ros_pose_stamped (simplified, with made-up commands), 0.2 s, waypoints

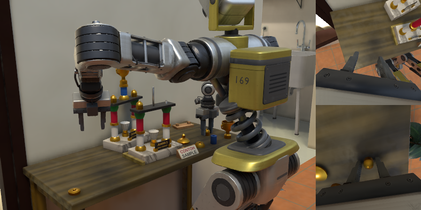R 393 -318 17, 0 0 -100, -3 -100 0, 39. L 318 341 206, 37 -20 -91, -48 -88 0, 54. Base. Camera -617 893 532, 72 -65 -24, -67 -74 -1
right_pose: {position: {x: 0.3929, y: -0.3179, z: 0.0170}, orientation: {x: -1.000, y: 0.013, z: -0.001, w: 0.001}}
right_gripper: {position: 0.0394}
left_pose: {position: {x: 0.3178, y: 0.3414, z: 0.2056}, orientation: {x: 0.946, y: -0.241, z: 0.210, w: 0.053}}
left_gripper: {position: 0.0536}
base: {forward: 0.0000, left: 0.0000, turn_left: 0.000}

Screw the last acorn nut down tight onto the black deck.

right_pose: {position: {x: 0.3932, y: -0.3183, z: 0.0157}, orientation: {x: -1.000, y: 0.013, z: -0.001, w: 0.001}}
left_pose: {position: {x: 0.3180, y: 0.3411, z: 0.2056}, orientation: {x: 0.946, y: -0.241, z: 0.210, w: 0.053}}
